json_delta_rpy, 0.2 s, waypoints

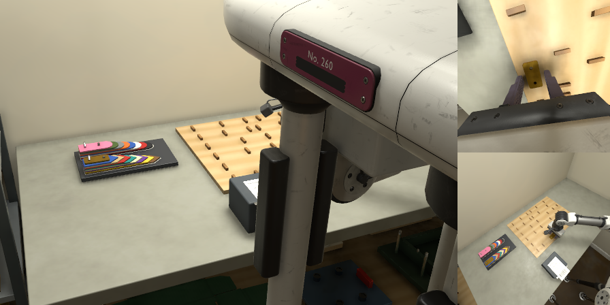R 613 -160 39, 0 0 -100, 100 -2 0, 42. Base. Camera -343 438 620, 82 -35 -45, -39 -92 1

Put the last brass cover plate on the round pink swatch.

{"arm": {"position": {"x": -1.0, "y": 0.1, "z": -7.0}}}
